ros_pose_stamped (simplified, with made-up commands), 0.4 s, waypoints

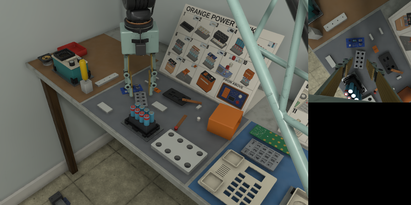R 831 -429 60, -2 1 -100, -63 -77 0, 58. Camera 261 115 643, 52 -57 -64, -73 -69 1
pose: {position: {x: 0.8314, y: -0.4291, z: 0.0597}, orientation: {x: -0.941, y: 0.337, z: 0.009, w: 0.001}}
gripper: {position: 0.0581}

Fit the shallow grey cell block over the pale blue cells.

pose: {position: {x: 0.8309, y: -0.4288, z: 0.0271}, orientation: {x: -0.942, y: 0.336, z: 0.001, w: -0.001}}
